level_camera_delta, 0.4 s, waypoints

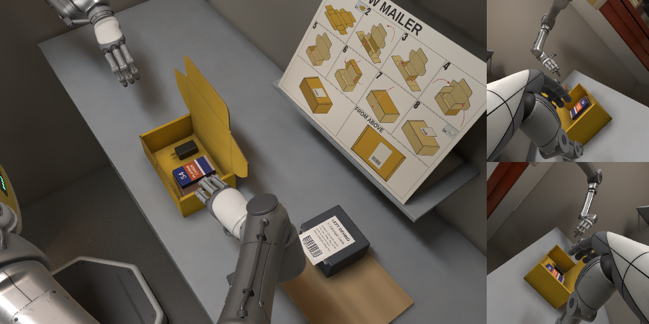R -60 798 438, -14 90 41, -62 -41 68, 104, tips 8 -16 130, 25 118 131, 7 119 132, -11 120 128. L -331 798 866, 31 90 -31, -33 41 85, 70, tips 12 -8 134, 25 -94 135, 6 -94 135, -11 -94 131. Base. Camera 1772, -1 81 58, 100 2 0

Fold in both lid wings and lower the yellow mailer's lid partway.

R506493517503493499500t501507504i500494504m500493504r500492503 L519493499500506497504t500502500i500498500m500497500r500497500 B500500500
